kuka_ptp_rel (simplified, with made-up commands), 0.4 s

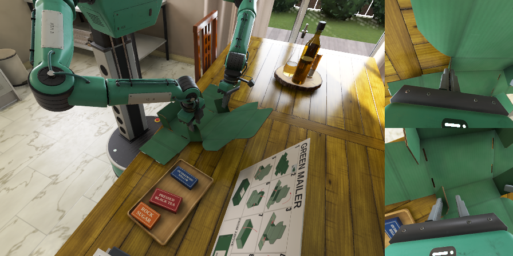R joints 63 36 -90 97 74 -65 58, 550 -107 85, -1 25 -97, -4 97 25, 34. L joints 77 31 -110 93 80 -56 62, 564 103 70, 1 -17 -99, -7 -98 17, 2. Torso joints 730. Base. Camera 932 -602 688, -44 55 -70, 77 63 1

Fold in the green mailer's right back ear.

R: PTP_REL {A1 -0.41, A2 -5.86, A3 -1.17, A4 -6.48, A5 -0.29, A6 1.20, A7 -0.18}
R: GRIP(33.9)
L: PTP_REL {A1 0.05, A2 0.04, A3 0.01, A4 0.11, A5 -0.01, A6 -0.03, A7 0.06}
L: GRIP(0.2)
